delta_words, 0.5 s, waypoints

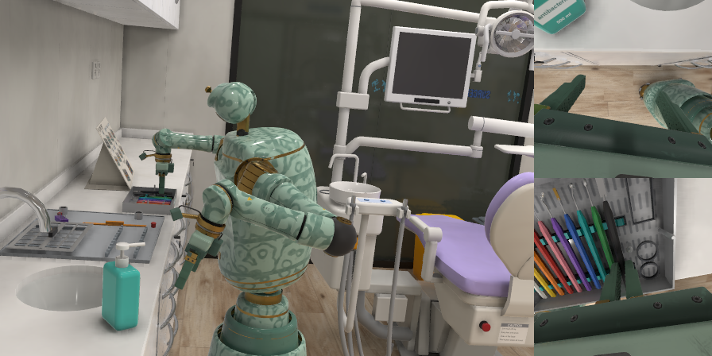R -384 554 2347, 1 100 0, -9 0 100, 9. L -148 519 1343, -34 94 4, 13 0 99, 110. Base. Camera 600, 2 19 98, 100 -9 0

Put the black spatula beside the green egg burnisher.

R down 12 cw 1 open 15 L right 0 cw 1 B500500500
